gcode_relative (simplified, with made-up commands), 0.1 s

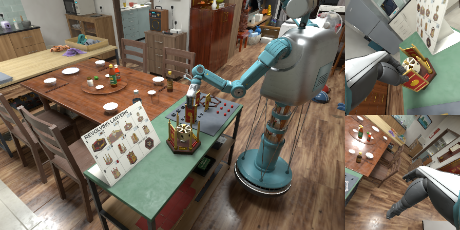R 460 -109 691, 0 0 -100, 100 0 0, 96, tips 15 -12 123, 21 106 124, 4 106 125. L 299 628 218, -3 4 -100, 55 -83 -5, 0, tips 16 -40 125, 21 -55 126, 4 -55 125. Base. Camera -550 1433 927, 65 -51 -55, -62 -79 0

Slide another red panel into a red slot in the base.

T2 G91 G1 X1.2 Y10.4 Z-8.4 A-0.2 B0.3 C3.6 S0.0
